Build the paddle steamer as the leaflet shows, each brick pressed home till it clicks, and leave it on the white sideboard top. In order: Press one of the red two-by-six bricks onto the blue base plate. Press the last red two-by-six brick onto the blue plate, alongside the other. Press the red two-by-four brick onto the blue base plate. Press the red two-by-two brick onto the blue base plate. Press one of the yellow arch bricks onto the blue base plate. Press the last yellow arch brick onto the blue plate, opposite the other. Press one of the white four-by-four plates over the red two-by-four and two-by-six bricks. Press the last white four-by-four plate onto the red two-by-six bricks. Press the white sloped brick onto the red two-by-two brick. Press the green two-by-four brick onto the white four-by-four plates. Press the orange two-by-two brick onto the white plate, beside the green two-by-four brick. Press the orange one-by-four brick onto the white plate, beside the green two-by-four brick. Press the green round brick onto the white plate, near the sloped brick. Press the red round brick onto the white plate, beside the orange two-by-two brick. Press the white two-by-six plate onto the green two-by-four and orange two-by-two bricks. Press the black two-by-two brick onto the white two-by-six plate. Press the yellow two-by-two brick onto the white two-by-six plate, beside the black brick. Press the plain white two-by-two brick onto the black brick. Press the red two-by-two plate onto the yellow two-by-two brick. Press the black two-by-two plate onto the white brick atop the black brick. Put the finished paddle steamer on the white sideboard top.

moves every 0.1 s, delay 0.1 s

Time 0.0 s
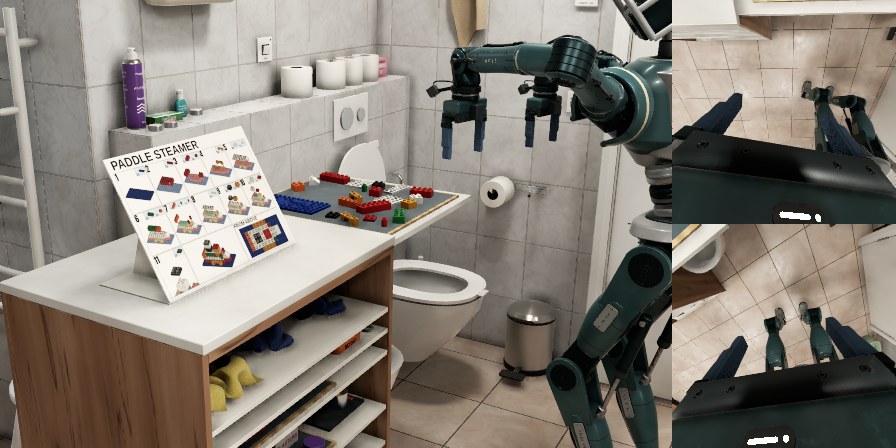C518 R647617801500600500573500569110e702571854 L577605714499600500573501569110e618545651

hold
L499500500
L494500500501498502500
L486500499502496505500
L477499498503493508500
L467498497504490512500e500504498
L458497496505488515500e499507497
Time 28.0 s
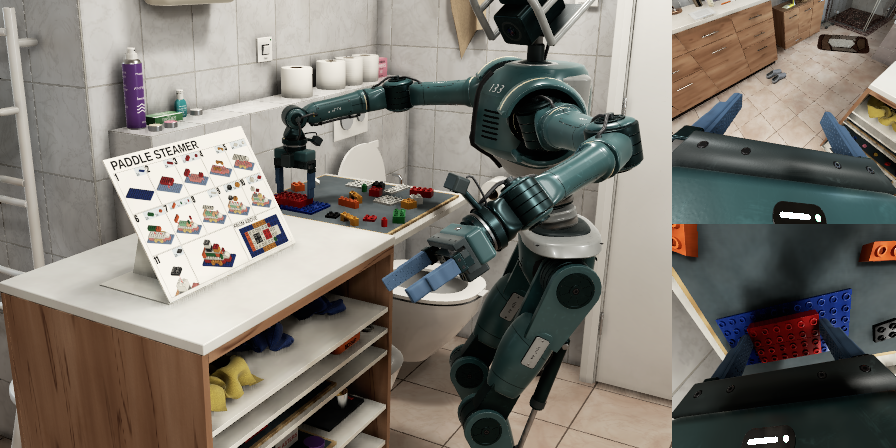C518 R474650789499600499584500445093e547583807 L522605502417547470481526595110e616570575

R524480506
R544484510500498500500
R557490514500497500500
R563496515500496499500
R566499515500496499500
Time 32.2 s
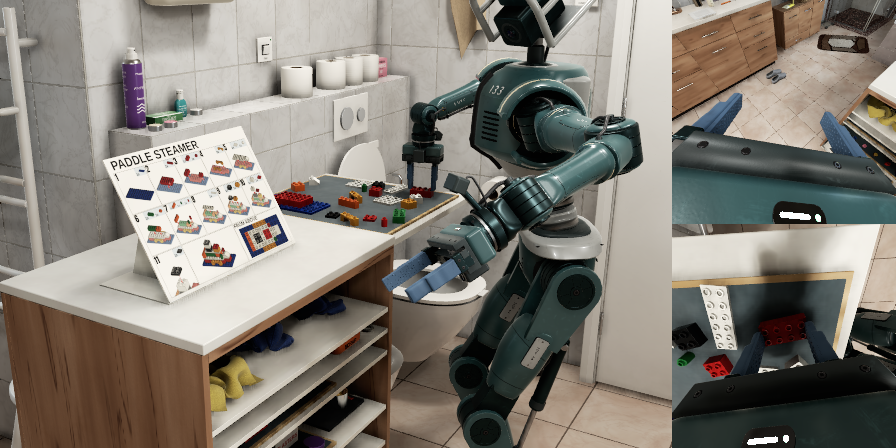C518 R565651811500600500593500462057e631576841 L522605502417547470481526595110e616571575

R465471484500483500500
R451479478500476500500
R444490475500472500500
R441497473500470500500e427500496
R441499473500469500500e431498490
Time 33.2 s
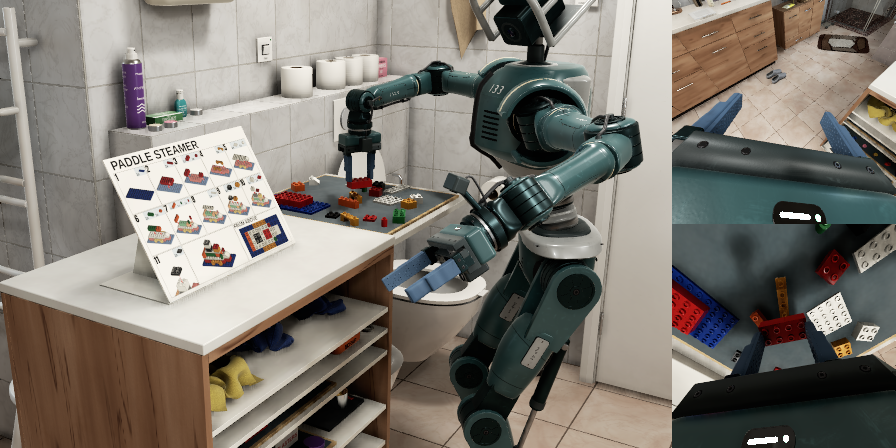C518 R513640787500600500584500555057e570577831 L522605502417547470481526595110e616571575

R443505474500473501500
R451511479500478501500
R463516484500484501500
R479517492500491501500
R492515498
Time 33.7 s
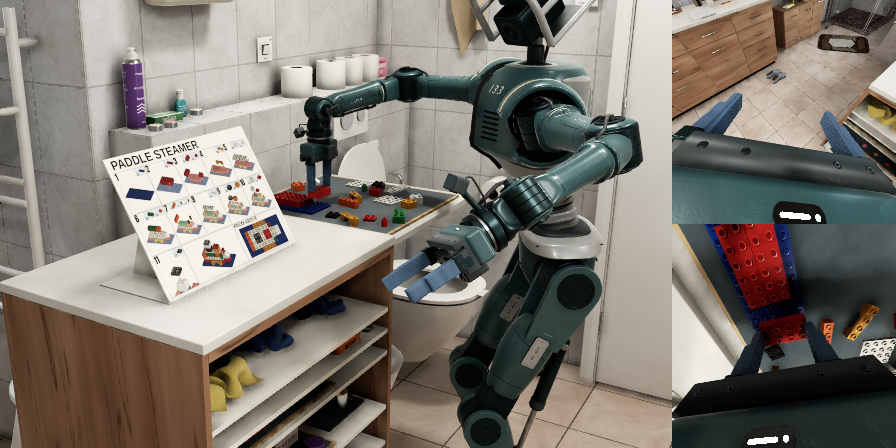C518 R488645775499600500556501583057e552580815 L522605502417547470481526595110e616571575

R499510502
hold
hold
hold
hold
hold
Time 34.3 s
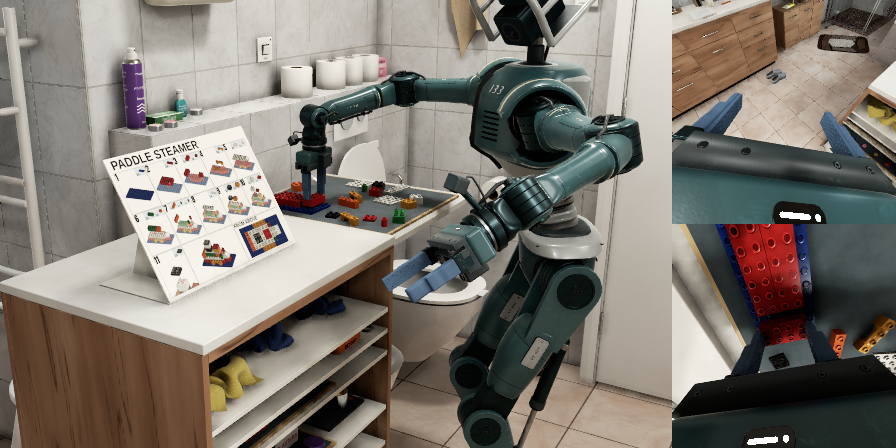C518 R488648775499600500555501584057e552581815 L522605502417547470481526595110e616571575

R498501502
R496501504
R495502504499500499500
R496502503
R498502502
R499502501
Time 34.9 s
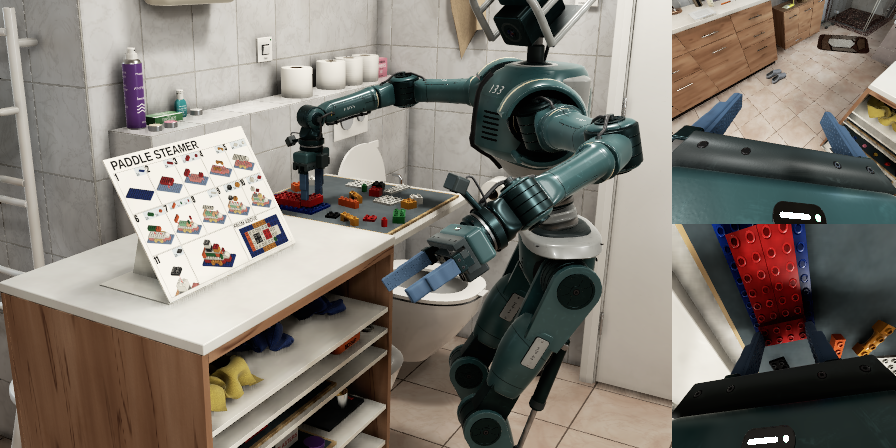C518 R486649777500600499555501584057e552582814 L522605502417547470481526595110e616571575

R500503500
R500504500
R500506500
R501509500
R501513501
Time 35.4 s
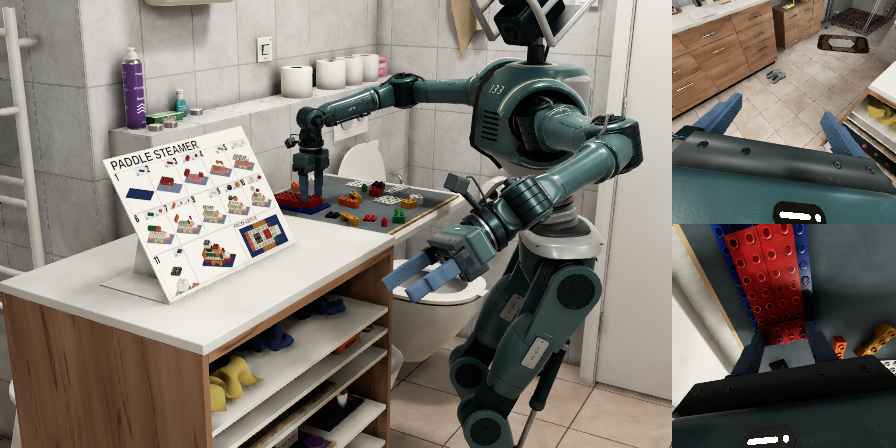C518 R486650777499600499555501584057e551582813 L522605502417547470481526595110e616571575

R501517501500500499500
R502521501500500498500
R502522501
hold
R502523502
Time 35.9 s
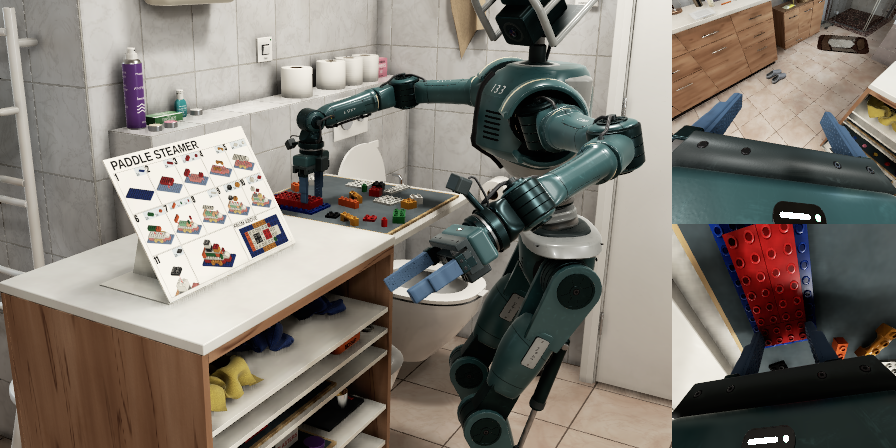C518 R486651777499600499555501584057e551583813 L523605501417547470481526595110e616571575

hold
hold
R501512501500500499500
R500502500500500500500
R500500500
R500500500500500500510
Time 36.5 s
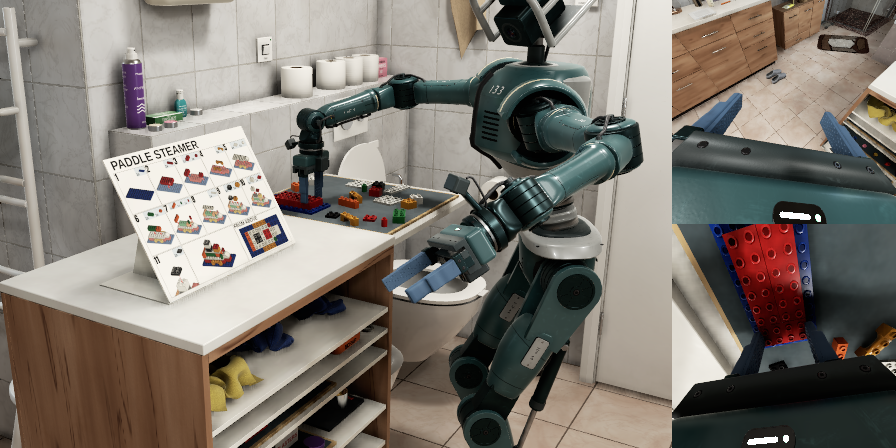C518 R486651777499600499555501584057e551583813 L522605502417547470481526595110e616571575

R500500500500500500504
R500500500
R500496500
R500491500
R500487500
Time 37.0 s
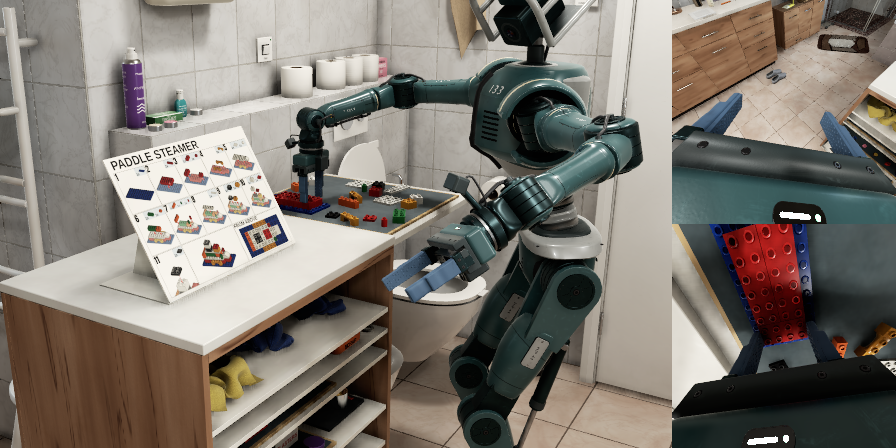C518 R486649777499600499555501584061e552582814 L522605502417547470481526595110e616571575

R500488500
R500493500
R500498500
hold
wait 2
B501495503
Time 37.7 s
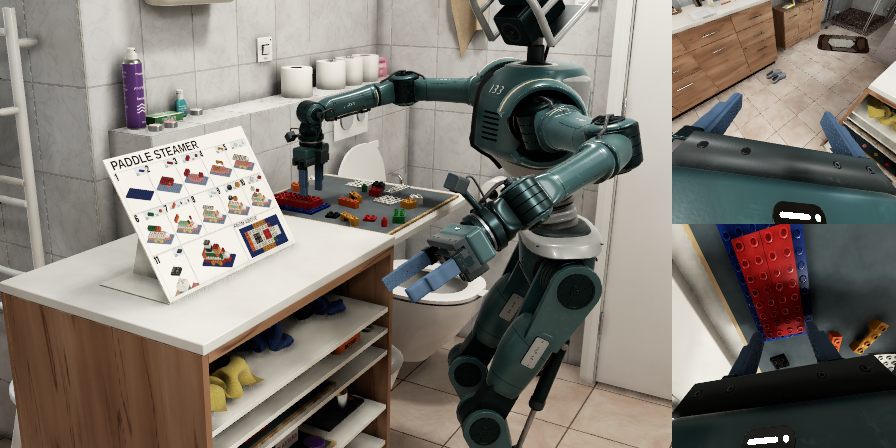C518 R486646777499600499555501584061e552580814 L522605502417547470481526595110e616571575

B504488508
B507480513
B509474517
B511469520
B511468521
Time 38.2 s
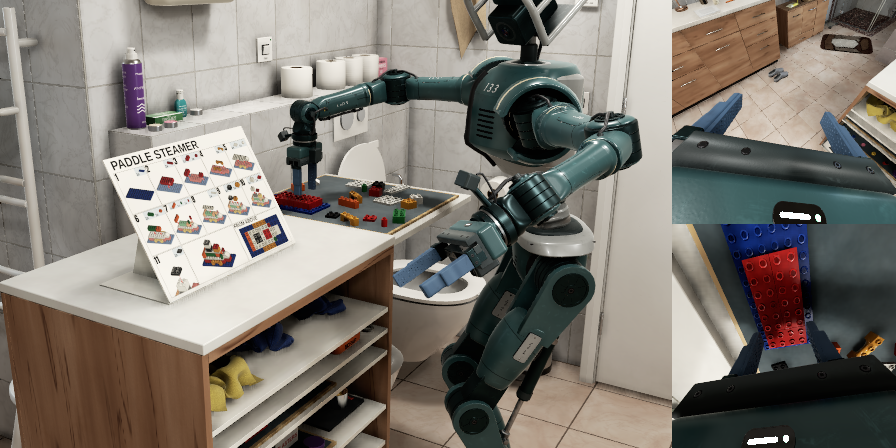C518 R479646781499600499551501586061e543580821 L529605508418547466476526594110e619571585

B510470520
B509475517
B507482513
B504490507
hold
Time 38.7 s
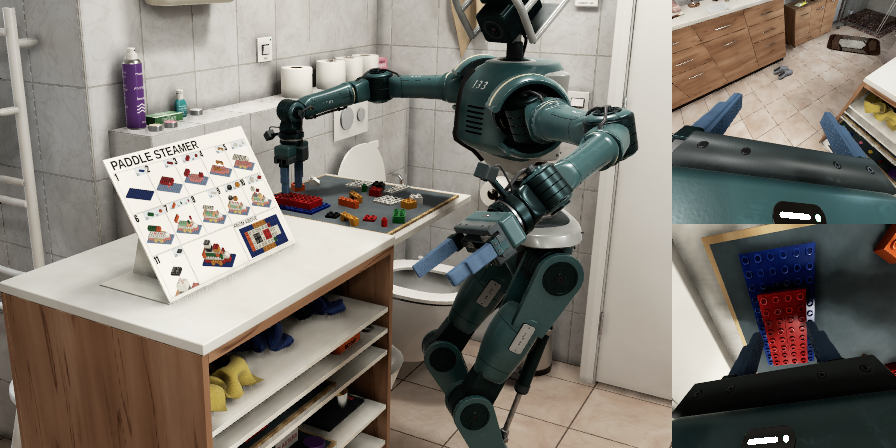C518 R472646785499600499546501589061e534580828 L536605515420547462471526592110e622571597

hold
hold
hold
hold
hold
hold
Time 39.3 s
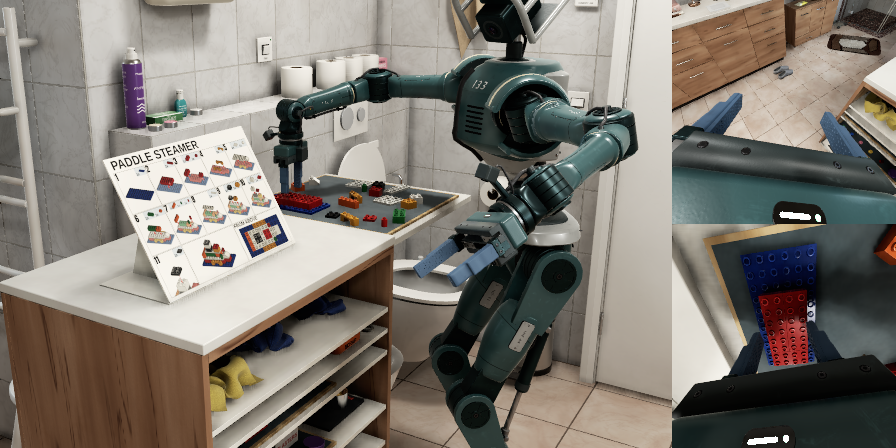C518 R472646785499600499546501589061e534580828 L536605515420547462471526592110e622571597

R506496503500503500468
R514493507500508500500
R528492513500516500500
R540494519500524500500
R547497523500530500500
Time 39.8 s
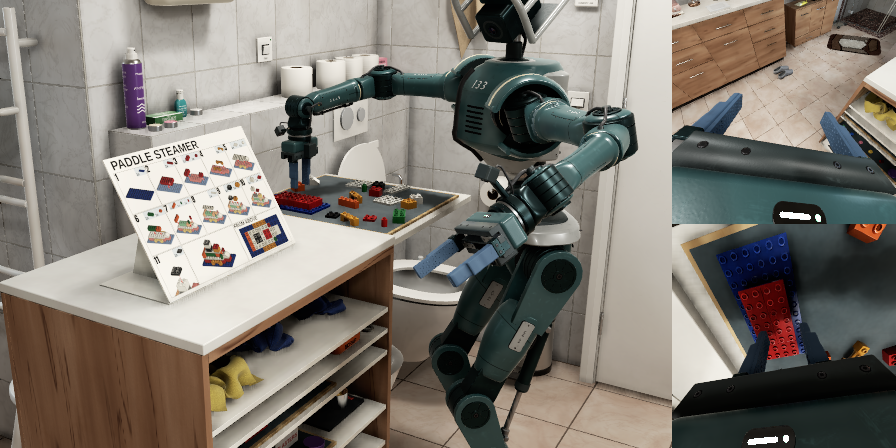C518 R482643790499600499564501577034e541579838 L536605515420547462471526592110e622571597

R548499523500534500500
R548500523500536499500
R548500523500538499500
R548500522500538499500
R548501522500537499500
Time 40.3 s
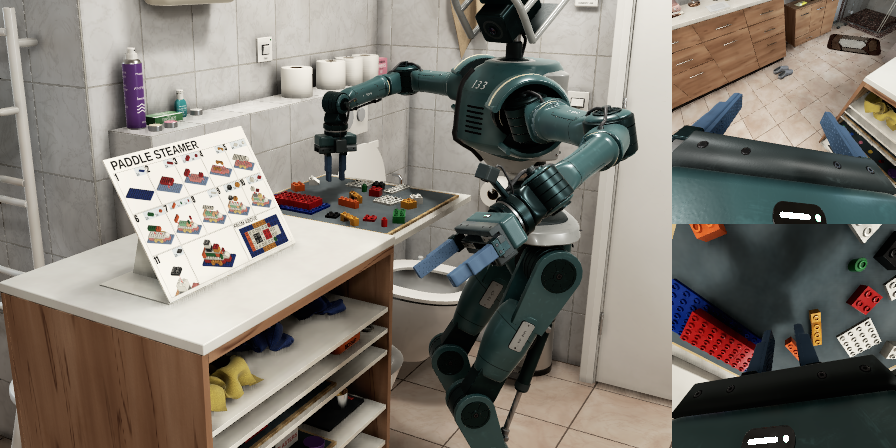C518 R507643802499600500597501523029e561578855 L536605515420547462471526592110e622571597

R548502523500535499500
R547504523500533499500
R542509520500528499500
R534513516500521499500
R520514509500513499500
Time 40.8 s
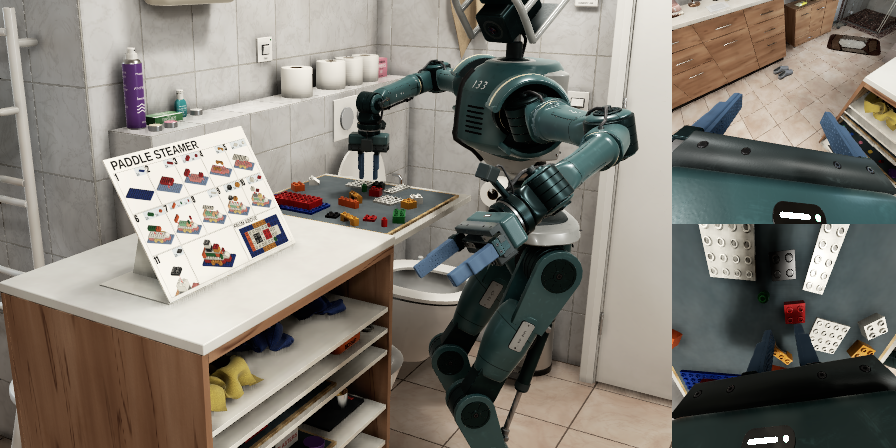C518 R530646812500600500595500470029e585578863 L536605515420547462471526592110e622571597

R508512504500506500500
R502508501500502500500
hold
R500501500
hold
hold
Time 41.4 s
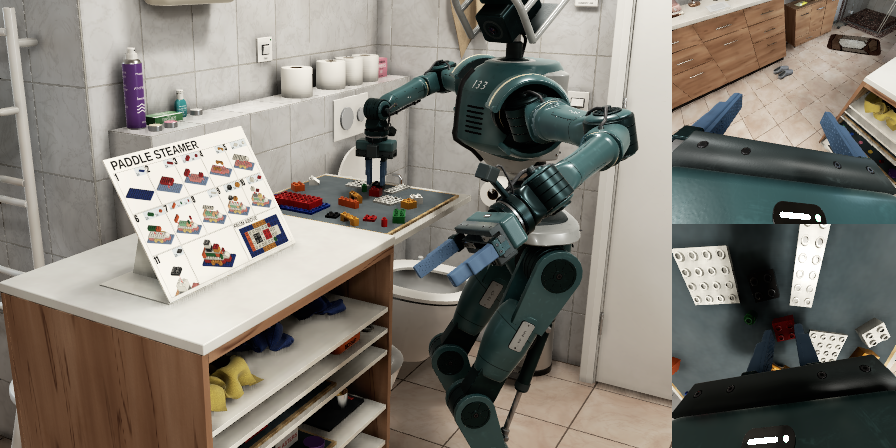C518 R532650813500600500594500465029e586578863 L536605515420547462471526592110e622571597

R500503498
R500505496
R500505497
R499503499
R500504500
R500505500
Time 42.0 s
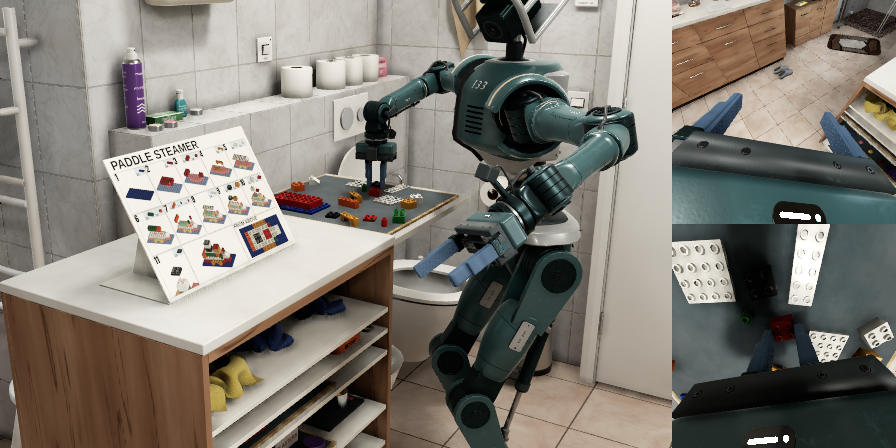C518 R532652812500600500594500465029e585579863 L536605515420547462471526592110e622571597

R500504500
hold
hold
R500501500500500500471
hold
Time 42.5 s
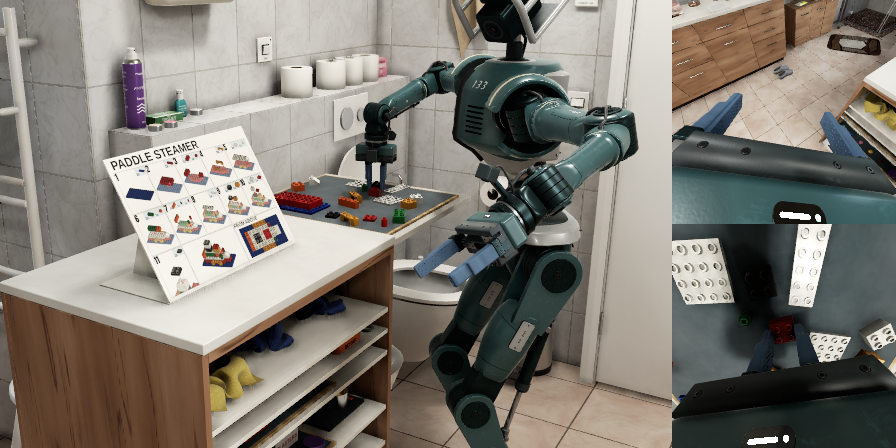C518 R532653812500600500594500465027e585579863 L536605515420547462471526592110e622571597

hold
hold
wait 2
R500492500
R497483499500498500500
R483473496500491500500
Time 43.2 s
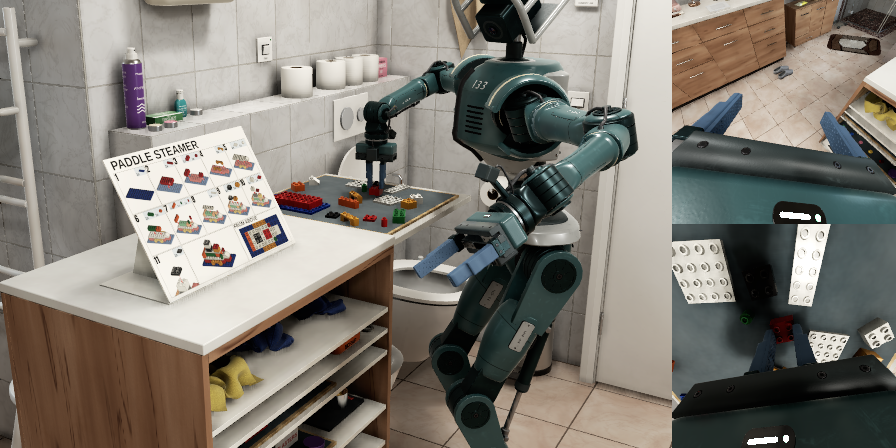C518 R531650812500600500594500466025e585579863 L536605515420547462471526592110e622571597

R468471493500483500500
R454478490500477499500e458496489
R446489488500473499500e451495484
R442496488500471500500e450496479
R443499488500469501500
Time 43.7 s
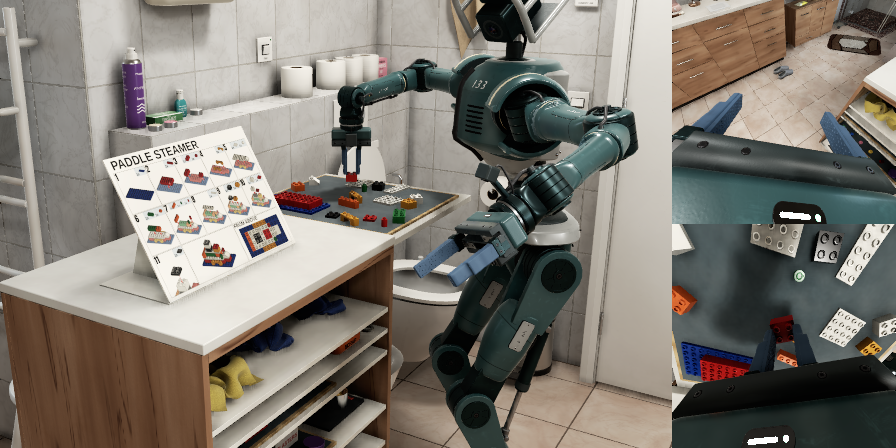C518 R508640807501600500600499506025e565577857 L536605515420547462471526592110e622571597

R444500488500468501500
R444501488500468501500
R443501489500468501500
R443501489500469501500
R443503488500470501500
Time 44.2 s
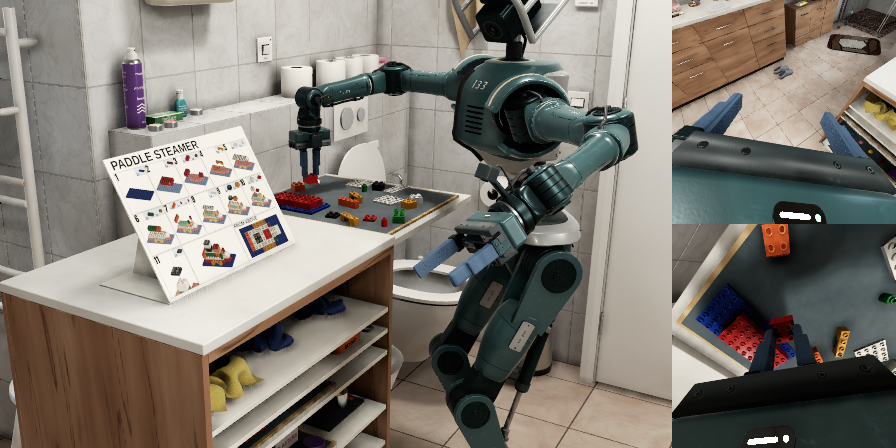C518 R479640801500600500580500559025e543578840 L536605515420547462471526592110e622571597

R445506488500473501500
R453512491500478501500
R464517494500484501500
R480518497500491501500
R493515500
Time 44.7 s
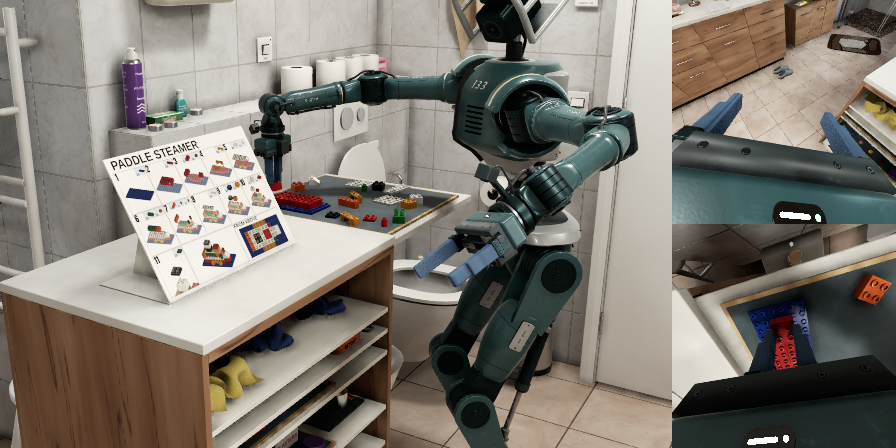C518 R457646796500600499555501584025e529582819 L536605515420547462471526592110e622571597

R499509502
R501505501
hold
hold
hold
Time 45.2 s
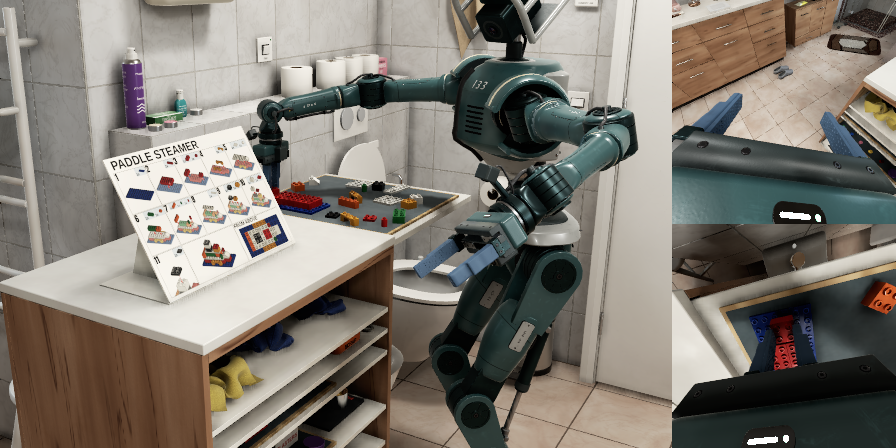C518 R457648796499600499555501584025e529583819 L536605515420547462471526592110e622571597

R502501498
R504501495
R504502494
R503502496
R502503497
R501503499
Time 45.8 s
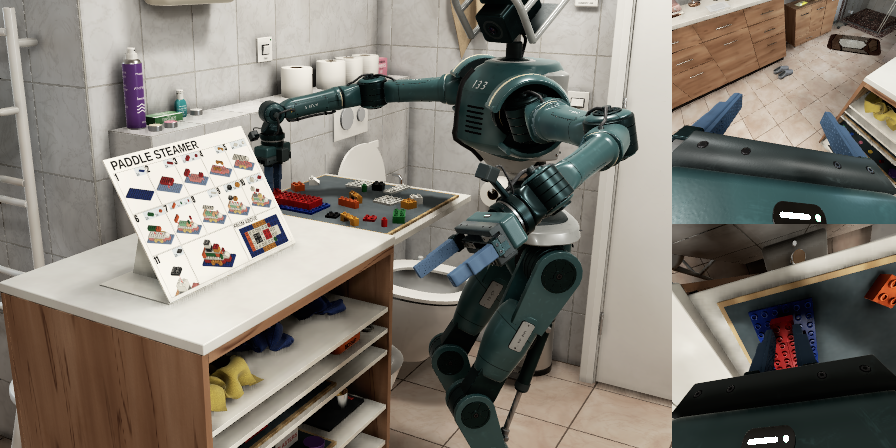C518 R459649794499600499555501584025e530584820 L536605515420547462471526592110e622571597

R500504500
R500504500
R500507500500500499500
R501512500
R501517500500500499500
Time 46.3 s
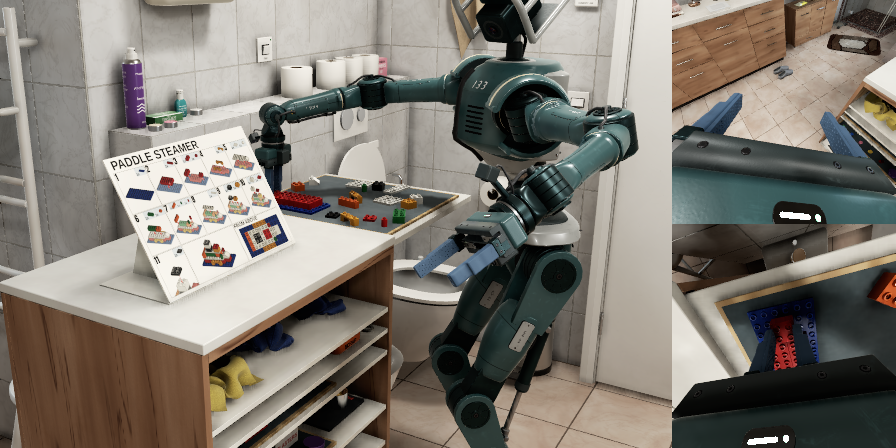C518 R459650794500600499555501584025e529585819 L536605515420547462471526592110e622571597

R502519500
R502519501500500498500
hold
hold
hold
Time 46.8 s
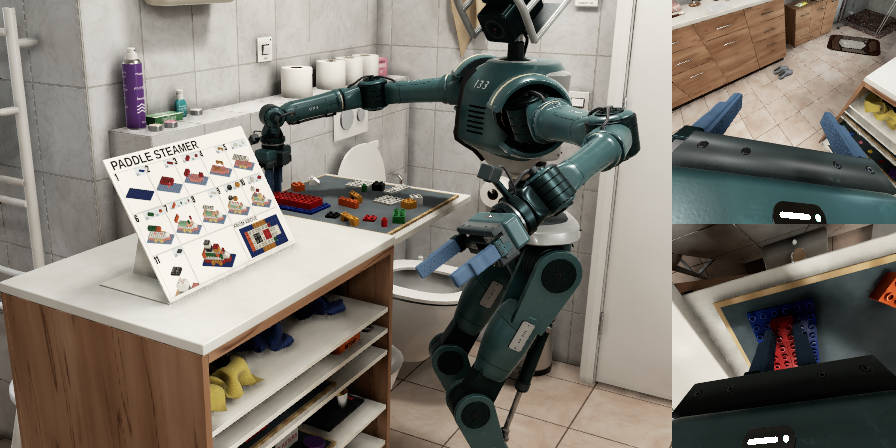C518 R459651794500600499555501583025e529585819 L537605515420547462471526592110e622571597

R501510500500500499500
R500502500500500500500
R500500500
R500500500500500500510
R500500500500500500504
hold
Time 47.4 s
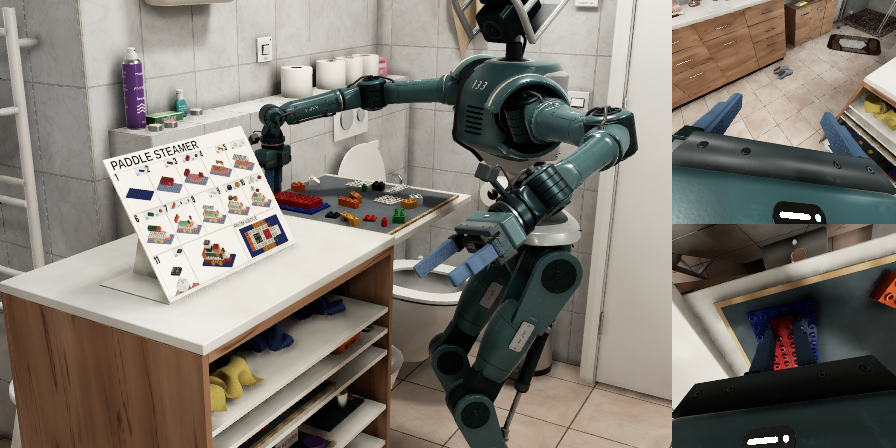C518 R459651794500600499555501583030e530585820 L536605515420547462471526592110e622571597

hold
hold
hold
hold
hold
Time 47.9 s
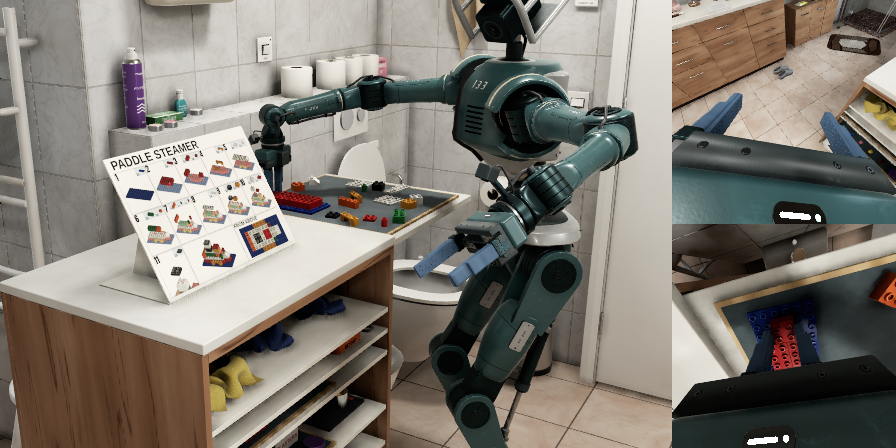C518 R459651794500600499555501583029e530585820 L536605515420547462471526592110e622571597

hold
R501492500500502500500
R504484500500507500532
R517481501500519500500
R532485501500532500500e517487533
R540490502501541500500
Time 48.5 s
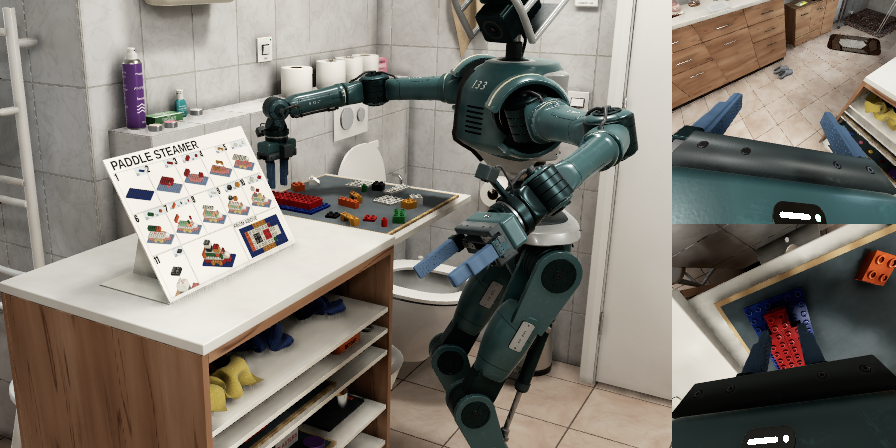C518 R466645794499600500574501567047e534581828 L536605515420547462471526592110e622571597

R541495502500545500500
R540498502500546500500
R538500502500547500500
R537500502500547500500
R537501502500547499500
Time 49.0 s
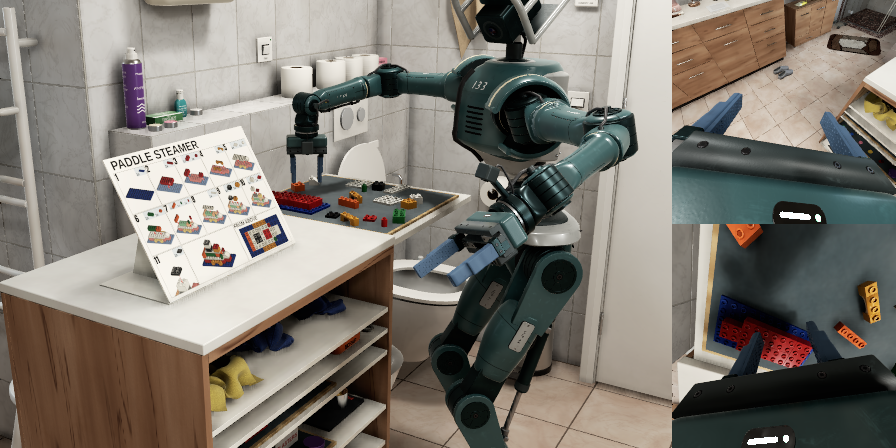C518 R486643796499600500600501491061e545579843 L536605515420547462471526592110e622571597

R537501501500547499500
R537501501500546500500e520496517
R539502502500546500500
R540504502500544500500
R537509502500538499500
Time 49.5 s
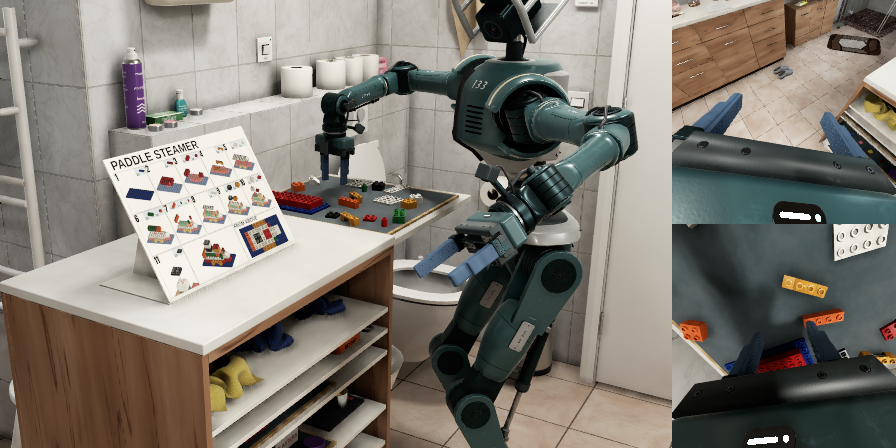C518 R506644796499600501561501421061e557578852 L536605515420547462471526592110e622571597

R530512501500531500500
R518514500500519500500
R508513500500509500500
R501508501
hold
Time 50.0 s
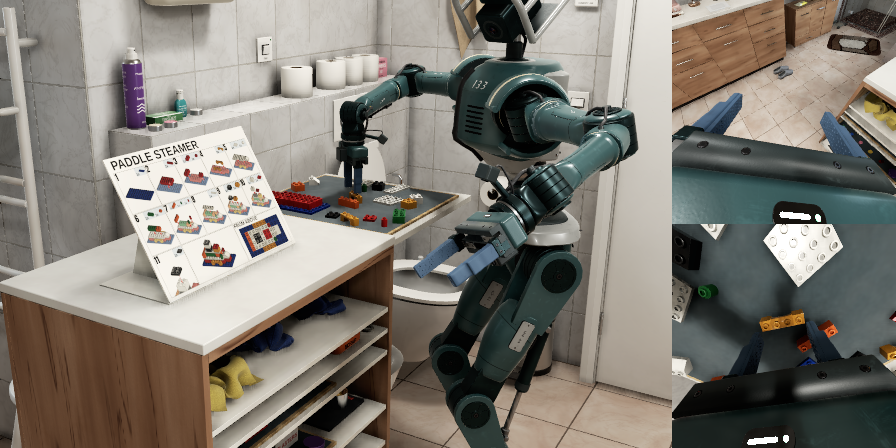C518 R515650797500600501534501406061e561580855 L536605515420547462471526592110e622571597

R499501500
hold
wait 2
R502502500
R503503501
R503503501
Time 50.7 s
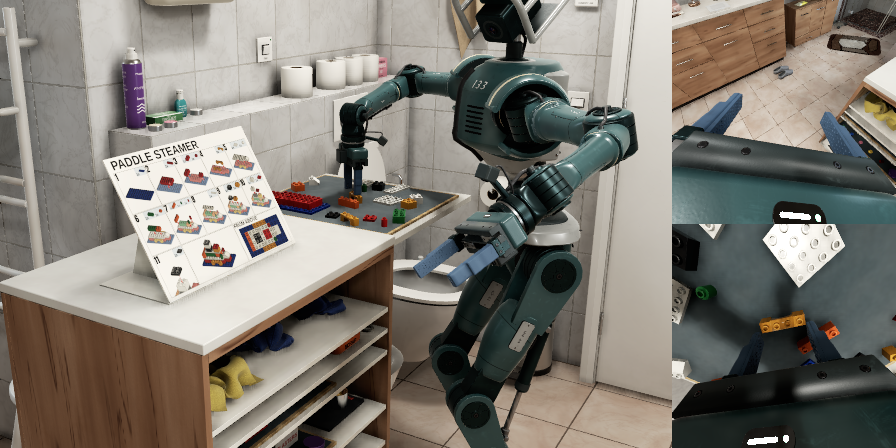C518 R515651797500600501534501406061e562581855 L536605515420547462471526592110e622571597

R501503501
R500505500
R500506500
hold
hold
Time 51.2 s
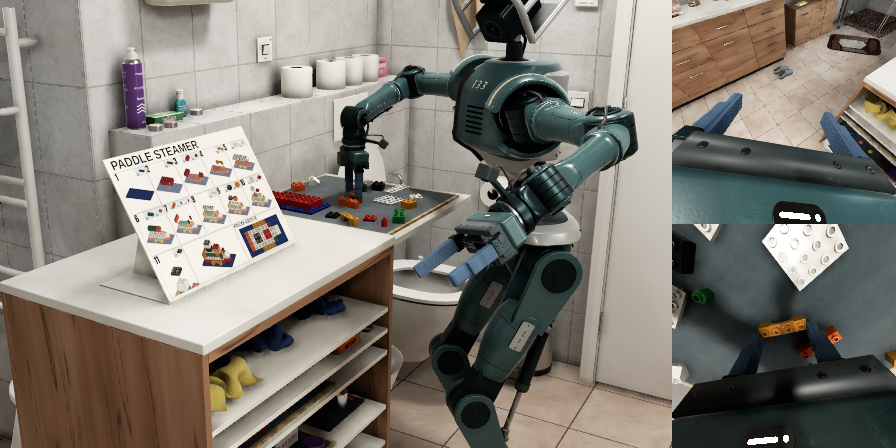C518 R515653797500600500534501406061e562581855 L536605515420547462471526592110e622571597

R500501500500500499460
R500501500500500499460
R500501500500500500460
R500501500500500500490
R500501500500500500490
R500501500500500500490
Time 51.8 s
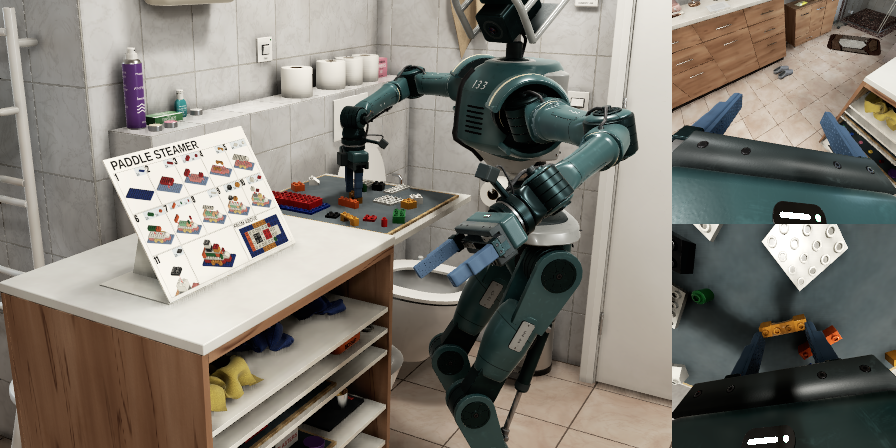C518 R515653797500600500534500406057e561581855 L536605515420547462471526592110e622571597

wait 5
R500492500
R497482499500498500500
R484473493500494500500
R468470486500488500500
R454478479500483500500e463491475
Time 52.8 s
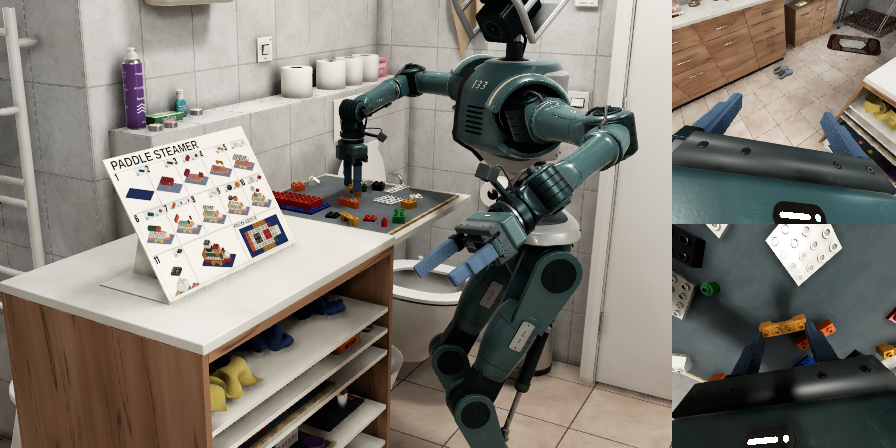C518 R511645795500600500539500408057e557579852 L536605515420547462471526592110e622571597

R446488476500480501500
R443496474500479501500
R442499474499478501500
R443502474499478501500
R444505475499480501500
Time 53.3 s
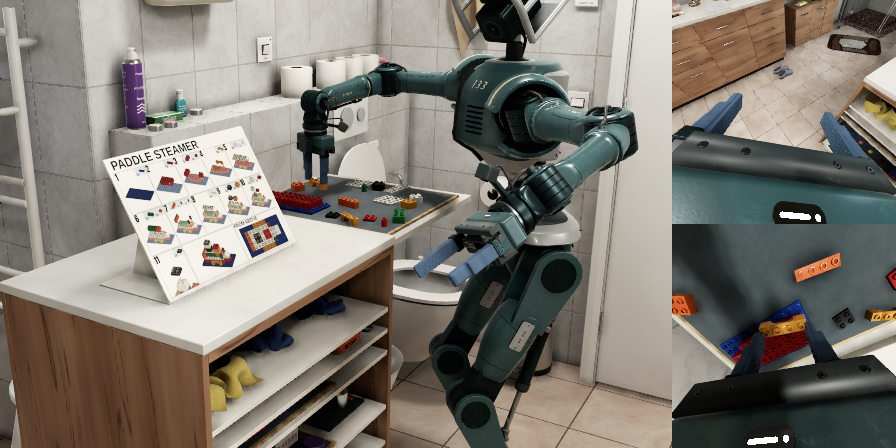C518 R483640783500600499570499428057e536578832 L536605515420547462471526592110e622571597

R453512479500484501500
R464517485500489502500
R480518492500494502500
R493515498
R499510501
